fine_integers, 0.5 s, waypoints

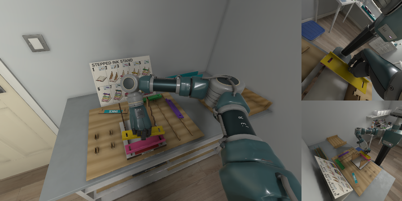R 415 -113 128, 0 2 -100, -100 0 0, 0, tips 14 42 124, 22 56 125, 1 53 124, -10 41 58, -20 38 54. Base. Head -21 40. Camera 133 -34 559, 72 -27 -64, -36 -93 0
41505,-11316,12797,-22080,22118,203,0,1437,4211,12378,2163,5580,12546,109,5335,12408,-973,4100,5754,-2030,3818,5438,0,0,0,-3660,6919

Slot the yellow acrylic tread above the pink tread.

42791,-11628,12359,-23205,21285,87,0,2008,7443,10623,1978,3795,11749,515,4020,11615,-993,4116,5702,-1961,3870,5457,-6,-10,0,-3644,6926
